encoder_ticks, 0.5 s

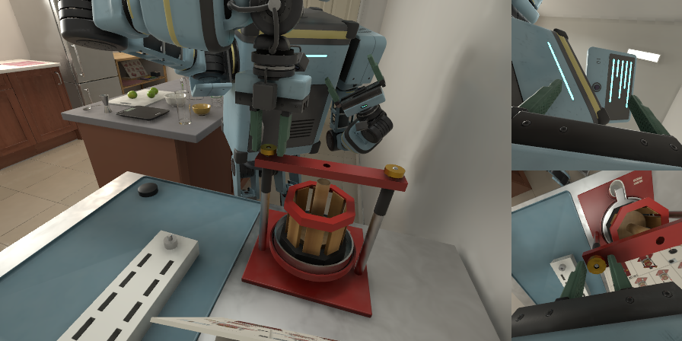R joints 125 46 -100 108 108 -92 -77, 427 -216 1152, 0 0 -100, 67 74 0, 37. L joints -2 12 -10 140 -32 62 -137, 193 113 1235, -18 -58 79, 57 59 56, 110. Torso joints 502. Base. Camera 803 -381 1337, -81 30 -50, 33 94 3
3473,2569,906,3274,3275,1007,1173,37,2029,2185,1934,3644,1681,2754,494,110,502,0,0,2048

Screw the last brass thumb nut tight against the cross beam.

3436,2572,955,3274,3257,976,480,37,2030,2185,1934,3645,1681,2753,494,110,501,0,0,2048
